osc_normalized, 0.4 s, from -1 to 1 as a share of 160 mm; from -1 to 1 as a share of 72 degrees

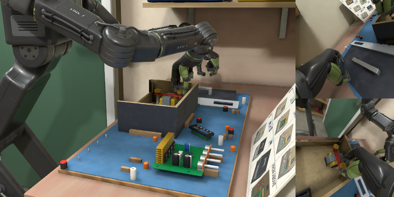R 477 2 92, 0 0 -100, -52 85 0, 18, tips 15 28 125, 25 62 126, 6 61 127, -10 40 66, -21 39 59. L 582 242 85, 13 -12 -98, -75 63 -18, 11, tips 18 -28 106, 18 -66 108, 6 -43 74, -10 -40 66, -22 -39 60. Base. Camera 501 -1087 390, -12 95 -29, 99 12 -1

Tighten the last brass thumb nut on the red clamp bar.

[-0.007, -0.001, 0.002, -0.002, -0.003, -0.565, 1.00, 0.013, 0.096, -0.031, -0.009, -0.048, -0.021, 0.000, -0.024, -0.022, 0.000, 0.000, -0.023, 0.005, 0.000, -0.018, -0.001, -0.005, 0.002, 0.000, 0.000, 0.000, 0.76, 0.000, 0.000, 0.000, 0.000, 0.000, 0.000, 0.000, 0.000, 0.000, 0.000, 0.000, 0.000, 0.000, 0.000, 0.000, 0.000, 0.000, 0.000]
